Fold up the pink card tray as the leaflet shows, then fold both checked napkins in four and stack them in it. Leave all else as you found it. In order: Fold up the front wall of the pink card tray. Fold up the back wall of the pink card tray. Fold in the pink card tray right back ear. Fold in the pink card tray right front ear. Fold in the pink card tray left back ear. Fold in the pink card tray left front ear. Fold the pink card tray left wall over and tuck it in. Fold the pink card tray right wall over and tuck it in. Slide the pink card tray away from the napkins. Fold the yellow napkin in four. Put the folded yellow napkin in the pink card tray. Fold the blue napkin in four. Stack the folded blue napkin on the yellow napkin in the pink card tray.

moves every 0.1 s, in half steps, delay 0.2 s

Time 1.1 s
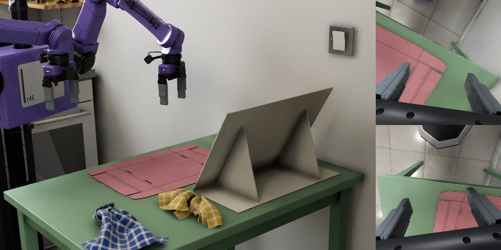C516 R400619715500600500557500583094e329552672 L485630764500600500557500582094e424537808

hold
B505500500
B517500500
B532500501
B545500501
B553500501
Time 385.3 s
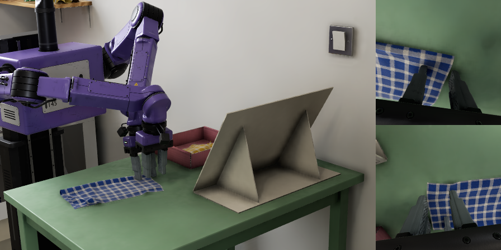C516 R472658663496600507415500448038e392589656 L464670686510598483585500552039e466557756

L493504511
L493504511
L495504510
L495504510
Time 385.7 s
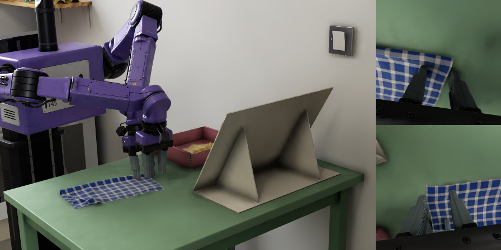C516 R472658663496600507415500448038e392589656 L463670688510598483585500552039e465556756

L496506508
hold
hold
hold
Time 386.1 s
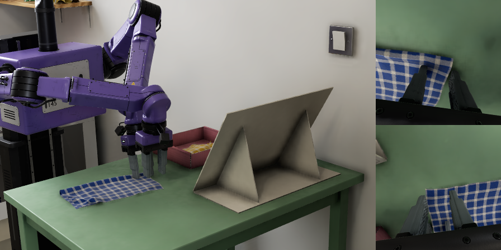C516 R472658663496600507415500448038e392589656 L462670689510598483585500552039e465555756

R497500497 L501504502
R494498494 L501502502
R484498489 L503496501502500499500
R476496485 L502490499
R470496480 L503484497
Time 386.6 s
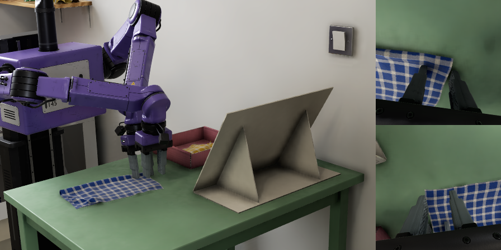C516 R471658662496600507415500448038e390589655 L462670690510598483585500552039e465555757

R467496477e466502475 L503482495
R463496477e464502474 L504484492503500501500
R459498478e458498474 L505486490
R454498475497500499500 L508490487503500503500
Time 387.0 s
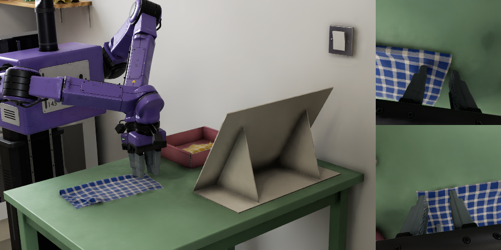C516 R466657658496600507415500448038e385588651 L462668689510598484585500553039e465555758

R451500474495500497497 L510492486503502503500
R449498475495500497497 L511492484505502503500
R449498475495500497500 L511494484505502503497
R449498475495500497500 L511494482505502503500
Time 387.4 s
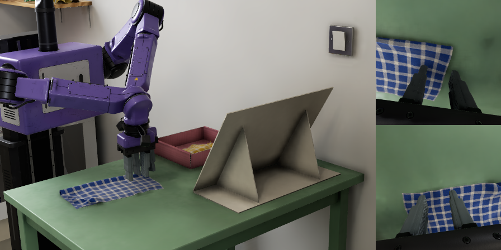C516 R458657654498600505415501448035e376586646 L464666687509599486585500552039e468557758

R451498472495500497500 L511494482505502503500
R449500475495500497500 L511492482505502503500
R449500475e444502483 L513494481505500503500
R446502476497500499500e444504485 L516498473505502503500
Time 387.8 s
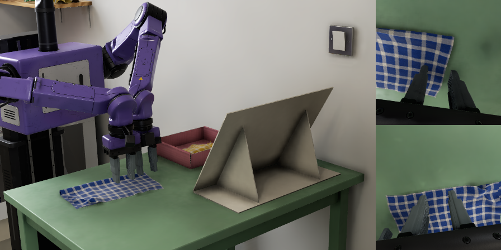C516 R449657649500600502415501448035e366585642 L466665684507599489586500551036e469560756

R444504478498500501497e445506487 L520502466505502503500
R441506482 L524506458508502504500
R442506484 L527506453508502504500
R441508486 L528508451508502504500
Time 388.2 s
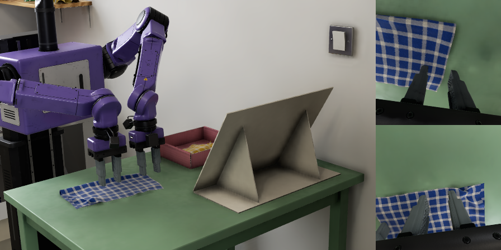C516 R440657645501600500415501448032e356585640 L469664679505600492587500550036e471565753

R445506487 L527508453508502504500
R456506489 L520506464505502503500
R473504494 L511502477
R487502498 L505500490
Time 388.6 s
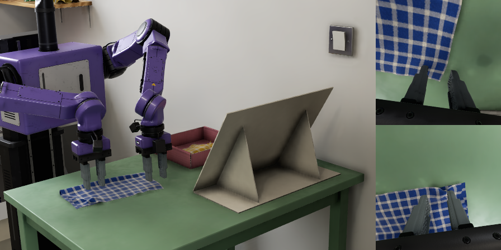C516 R430659642501600500415500448032e346586639 L474666670502600498587499549036e470575747

L501500497500500500500
hold
hold
hold
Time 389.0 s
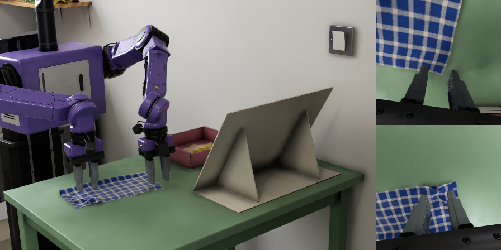C516 R427659642500600500415500448032e345586639 L475666668502600498587499549036e470576746

R500500500500502500500
R500500500500508500500
R503500501500520500500 L500502500
R503502501500532500500
R503504503500540500500e504498501 L500504500
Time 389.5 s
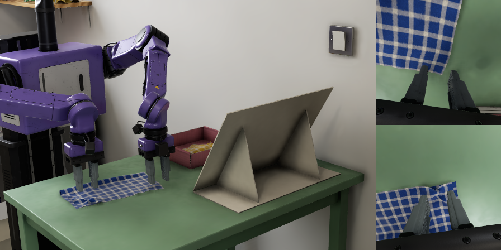C516 R427659642500600500413500450032e345586639 L475666668502600498587499549036e470576746

R503504503500542500500 L502502499498500501500
R504504505500544500500 L500504500
R503504503500546500500
R503504503500546500500 L501504502
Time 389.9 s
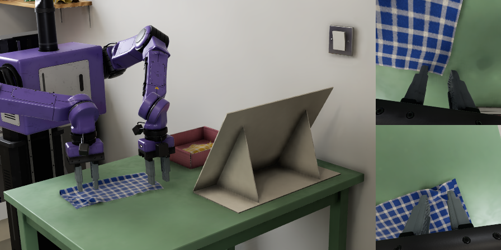C516 R428660642500600500404500472032e346585639 L475667668502600498587500549036e470576746

R503504503500546500500
R503504503500544500500 L500504500
R503504503500544500500e504496501
R503502503500544500500 L500504500
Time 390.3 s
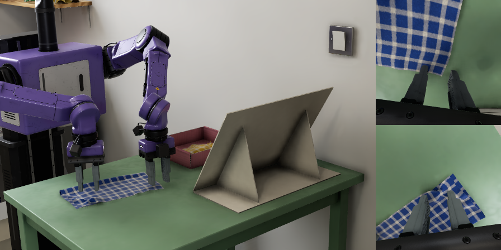C516 R428660643500600500400500500032e347583640 L475667668502600497587500549036e470577746

R503504503500544500503
R503506503500544500500 L500504500
R503506503500544500500 L500504500498502501500
R503506503500544500500
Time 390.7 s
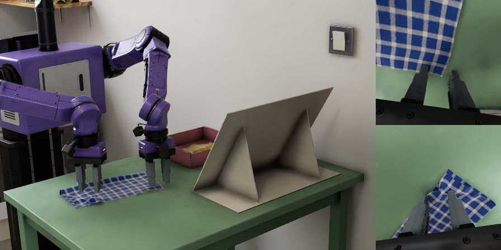C516 R429661643500600500405500530035e348582640 L475668668502600497587500549036e470577746

R503508503500544500500e507496502 L501504502
R505508503500546500500e509498501 L501504502500500500500
R505510503500546500500 L500506500
R503510503500546500500
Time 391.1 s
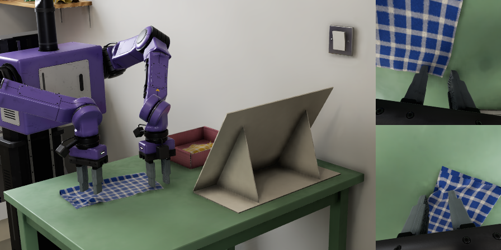C516 R429662644500600500415500552035e350581640 L475668668501600497588501548036e471577746

R503510503500544500500 L498506501
R503508503500544500500
R503508503500540500500 L501504502
R503506501500530500500
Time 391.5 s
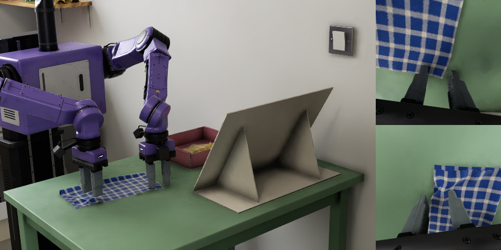C516 R430664644500600500433500574035e352579641 L475669668501600497588500548036e470577745

R501504502500518500500 L500502500
R500502500
hold
hold
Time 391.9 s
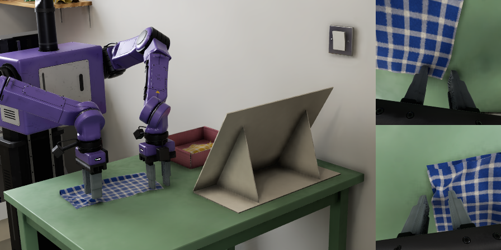C516 R430665644500600500447500585035e353578642 L475670668501600497588500548036e470578745

R503508501500500500503
R506516504
R506522504e507516496
R503522503e505514496
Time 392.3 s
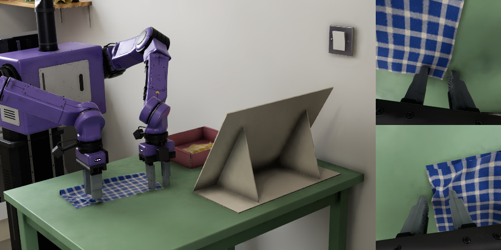C516 R431667645500600500447500585038e354578642 L475670668501600497588500548036e470578745

hold
R500508500
hold
hold
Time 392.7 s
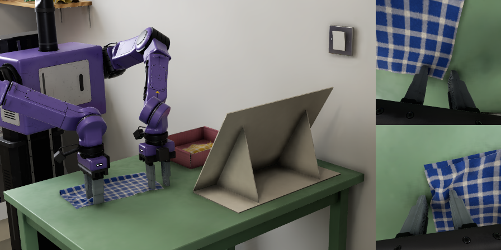C516 R431670645500600500447500585038e355580641 L475670668501600497588500548036e470578745

hold
R500500500500500500484
hold
hold
hold
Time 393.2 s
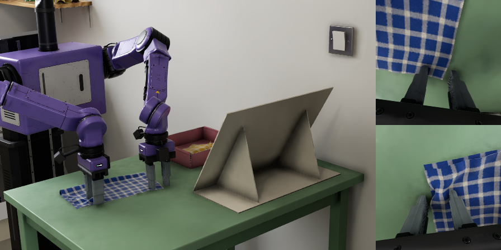C516 R431670645500600500447500585022e355580641 L475670668501600497588500548036e470578745

R501498502500500500490
R501498502500500500490
R500500500500500500494
R500500500500500500488
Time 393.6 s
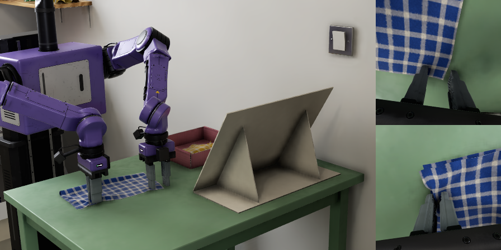C516 R431670645500600500447500585012e355580641 L475670668501600497588500548036e470578745

hold
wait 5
L500502500
L500504500
L500504500500500500492
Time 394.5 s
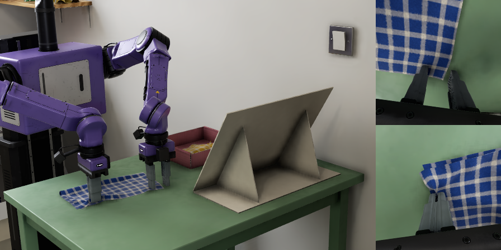C516 R431670645500600500447500585002e355580641 L475670668501600497588500548036e470578745

hold
hold
L500502500
L500504500500500500490
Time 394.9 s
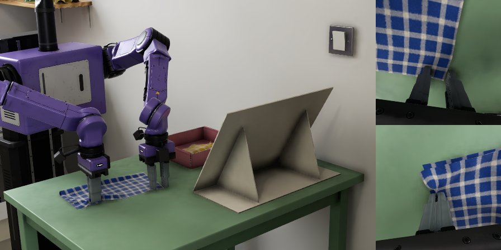C516 R431670645500600500447500585002e355580641 L475670668501600497588500548028e470578745

L500506500500500500490
L501508502500500500503
hold
L500506500500500500490
